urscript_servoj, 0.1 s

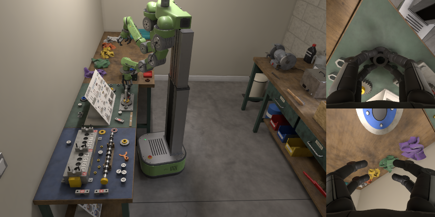R joints 61 -32 82 77 130 133 41, 282 -570 1130, 17 -33 -93, 88 47 0, 52, tips 19 -34 134, 18 34 133, -18 34 134, -18 -34 134. L joints -65 23 17 41 151 96 155, 294 -254 833, 0 0 -100, -49 87 0, 11, tips 19 13 146, 18 -14 146, -18 -14 146, -18 14 146. Torso joints 846. Base. Camera 482 1741 2023, -22 -78 -58, -97 23 5
servoj([1.0694, -0.5601, 1.4299, 1.3511, 2.2727, 2.3280, 0.7205]) # right
rq_move(150) # right
set_thumb([0.019, -0.034, 0.134]) # right
set_index([0.018, 0.034, 0.133]) # right
set_middle([-0.018, 0.034, 0.134]) # right
set_ring([-0.018, -0.034, 0.134]) # right
servoj([-1.1293, 0.4021, 0.2912, 0.7117, 2.6330, 1.6770, 2.7075]) # left
rq_move(232) # left
set_thumb([0.019, 0.013, 0.146]) # left
set_index([0.018, -0.014, 0.146]) # left
set_middle([-0.018, -0.014, 0.146]) # left
set_ring([-0.018, 0.014, 0.146]) # left
set_torso([0.846])
set_base([0.000, 0.000, 0.0000])

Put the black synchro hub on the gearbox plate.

servoj([1.0695, -0.5615, 1.4302, 1.3527, 2.2728, 2.3281, 0.7204]) # right
rq_move(149) # right
set_thumb([0.019, -0.034, 0.133]) # right
set_middle([-0.018, 0.034, 0.133]) # right
set_ring([-0.018, -0.033, 0.133]) # right
servoj([-1.1255, 0.3684, 0.3275, 0.7426, 2.6137, 1.7210, 2.6845]) # left
rq_move(255) # left
set_thumb([0.018, 0.003, 0.141]) # left
set_index([0.018, 0.001, 0.140]) # left
set_middle([-0.018, 0.001, 0.140]) # left
set_ring([-0.018, 0.000, 0.140]) # left
set_base([0.000, 0.000, -0.0002])
